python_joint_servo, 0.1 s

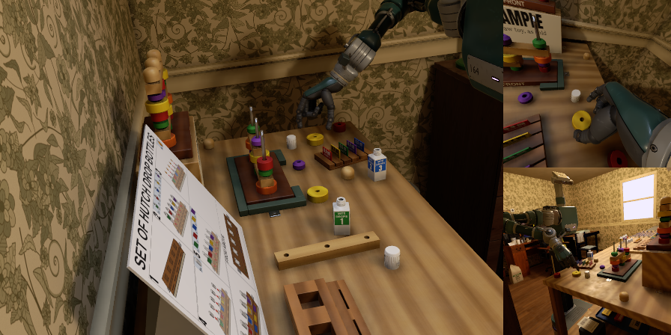R joints 70 98 -98 138 27 -45 106, 404 -289 55, 21 35 -91, 87 -50 1, 44, tips 15 6 124, 15 87 126, 7 43 74, -10 40 66, -21 39 59. Torso joints 698. Base. Camera 712 919 572, -9 -89 -45, -98 15 -10
arm.servo_j([1.227, 1.704, -1.712, 2.404, 0.466, -0.789, 1.852])
arm.gripper.move(0.044)
arm.move_thumb(0.015, 0.006, 0.124)
arm.move_index(0.015, 0.087, 0.126)
arm.move_middle(0.007, 0.043, 0.074)
arm.move_ring(-0.010, 0.040, 0.066)
arm.move_little(-0.021, 0.039, 0.059)
torso.move(0.698)
base.move(0.000, 0.000, 0.000)

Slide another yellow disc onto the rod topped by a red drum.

arm.servo_j([1.226, 1.702, -1.715, 2.406, 0.452, -0.794, 1.860])
arm.move_index(0.015, 0.088, 0.126)
arm.move_ring(-0.010, 0.041, 0.066)
